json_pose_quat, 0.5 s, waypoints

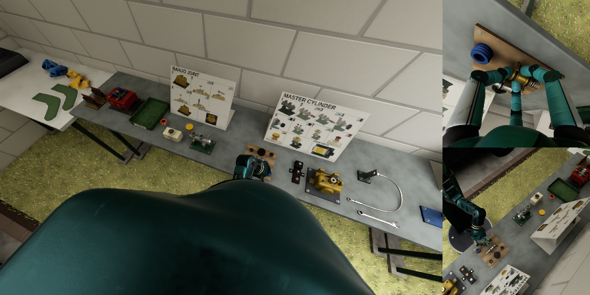R 440 -24 33, 38 3 -93, -8 100 0, 17, tips 0 -16 152, 15 9 152, -15 9 152. Base. Camera 89 28 801, 44 21 -87, 43 -90 0
{"arm": {"position": [0.440, -0.024, 0.033], "rotation": [0.192, -0.038, 0.981, 0.007], "gripper": 0.017, "thumb": [0.000, -0.016, 0.152], "index": [0.015, 0.009, 0.152], "middle": [-0.015, 0.009, 0.152]}, "base": [0.000, 0.000, 0.000]}

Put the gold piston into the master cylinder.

{"arm": {"position": [0.436, -0.007, 0.078], "rotation": [0.193, -0.034, 0.981, 0.007], "gripper": 0.002, "thumb": [0.000, -0.007, 0.147], "index": [0.000, 0.001, 0.144], "middle": [0.000, 0.000, 0.144]}}
